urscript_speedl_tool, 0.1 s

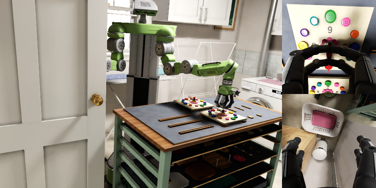R -428 442 1574, 0 100 0, 72 0 -69, 126, tips 18 -74 147, 18 74 147, -18 74 147, -18 -74 147. L 526 447 1360, 0 100 0, -85 0 -52, 0, tips 18 7 130, 18 -6 130, -18 -6 131, -18 7 131. Base. Camera 522, 2 27 96, 100 -6 0

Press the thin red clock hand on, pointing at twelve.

speedl(in_tool([0.000, 0.000, 0.000, 0.00, 0.00, 0.00]), a=5) # right
rq_move(0) # right
set_thumb([0.000, 0.000, 0.000]) # right
set_index([0.000, 0.000, 0.000]) # right
set_middle([0.000, 0.000, 0.000]) # right
set_ring([0.000, 0.000, 0.000]) # right
speedl(in_tool([0.004, 0.005, 0.020, 0.00, 0.00, 0.00]), a=5) # left
rq_move(255) # left
set_thumb([0.000, 0.000, 0.000]) # left
set_index([0.000, 0.000, 0.000]) # left
set_middle([0.000, 0.000, 0.000]) # left
set_ring([0.000, 0.000, 0.000]) # left
set_base([0.000, 0.000, 0.00])
